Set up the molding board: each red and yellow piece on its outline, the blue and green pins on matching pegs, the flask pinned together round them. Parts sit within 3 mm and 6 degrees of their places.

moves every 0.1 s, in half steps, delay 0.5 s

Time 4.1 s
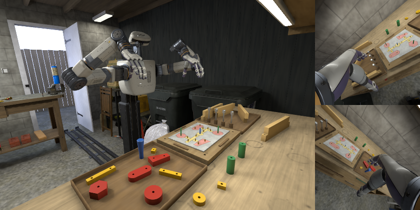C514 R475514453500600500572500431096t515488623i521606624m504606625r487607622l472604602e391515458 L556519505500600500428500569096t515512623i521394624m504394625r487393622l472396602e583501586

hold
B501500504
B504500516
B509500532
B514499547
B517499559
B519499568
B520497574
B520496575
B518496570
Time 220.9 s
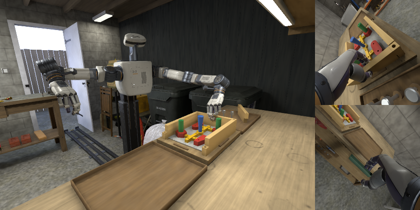C514 R404547417500600500584500446038t515520625i524573625m507573625r490540566l478539560e342509498 L581577465510599489571501570015t515468624i524438625m506438625r490457556l478458551e562527558

L500430500l500501504
L500414500
L500414500r500500502l500500502
L500430500r500500502e501456496
L500452500r500500502l500500502
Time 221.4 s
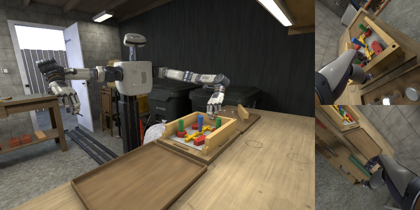C514 R404547417500600500584500446038t515520625i524573625m507573625r490540566l478539560e342509498 L581575465510599489571501570033t515477624i523429625m506429625r490459559l478459553e562526559

L500476500r500500502
Ll501500501
L500500500
Ll501501501
hold
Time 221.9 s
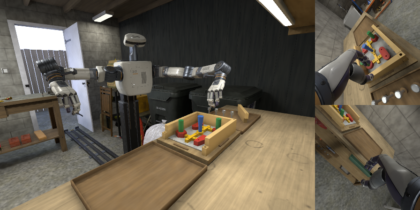C514 R404547417500600500584500446038t515520625i524573625m507573625r490540566l478539560e342509498 L581556465510599488571501570034t515478624i523429625m506429625r490460564l478460558e563517558

B501500498
B505501488
B511502473
B518503457
B524504445
B528506435
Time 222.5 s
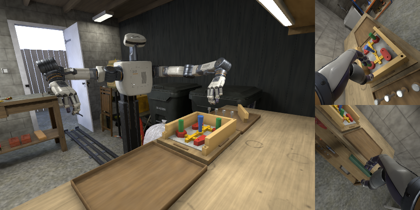C514 R404547417500600500584500446038t515520625i524573625m507573625r490540566l478539560e342509498 L581553465510599489571501570034t515478624i523429625m506429625r490460566l479461560e563515558

B530508428
B530509426
B528510427
B525511432
B521511440
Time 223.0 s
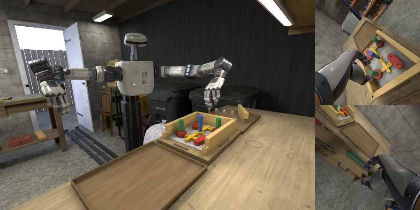C514 R389547418500600500578500437038t515520625i524573625m507573625r490540566l478539560e336509505 L570553446509599487579501562034t515478624i523429625m506429625r490460566l479461560e563515541

B516509453
B511506468
B505503484
hold
L501498502
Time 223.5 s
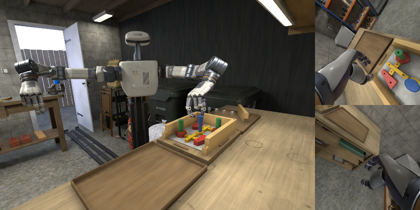C514 R356547430500600500557500418038t515520625i524573625m507573625r490540566l478539560e329509530 L537553406505599486593500537034t515478624i523429625m506429625r490460566l479461560e556515496

hold
hold
hold
L514502511500492500500t500505500i500495500m500494500
L531502528500482500500
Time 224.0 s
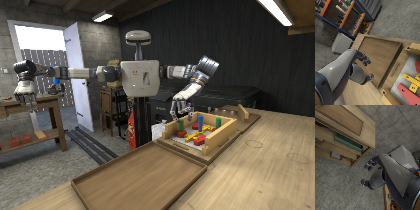C514 R347547436500600500550500413038t515520625i524573625m507573625r490540566l478539560e328509536 L526553397504599485595500530034t515478624i523429625m506429625r490460566l479461560e553515488

L554506549502468501500i500496500m500496500
L569508565502460501500
L578510575502454501500
L581508578503450503500e607506596
L581508578503450503500e593498598
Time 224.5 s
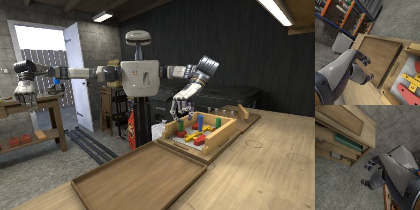C514 R347547435500600500550500414038t515520625i524573625m507573625r490540566l478539560e328509536 L527553398504599485595500532036t514479624i523427626m506427625r490460566l479461560e555515490

L581508578503450503500e578496596
L582512580503450503500e568498597
L583508578503448503500e558494598
Re500506500 L583510578503450503500e549492596
L583508578501450504500
